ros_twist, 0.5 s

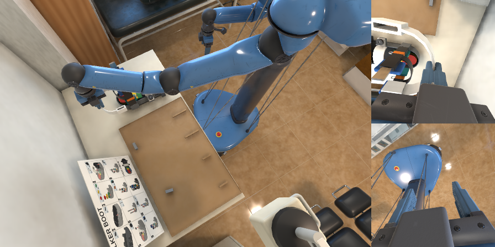R 166 -216 103, 0 0 -100, 0 -100 0, 72. L 718 153 315, 3 0 -100, 95 31 3, 5. Base. Camera 421 591 1121, -5 -34 -94, -98 18 -1

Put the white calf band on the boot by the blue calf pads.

right_twist: {linear: {x: 0.000, y: 0.000, z: 0.000}, angular: {x: 0.00, y: 0.00, z: 0.00}}
right_gripper: {position: 0.072}
left_twist: {linear: {x: -0.008, y: -0.204, z: 0.060}, angular: {x: 0.00, y: 0.03, z: 0.00}}
left_gripper: {position: 0.000}
cmd_vel: {linear: {x: 0.000, y: 0.000}, angular: {z: 0.000}}
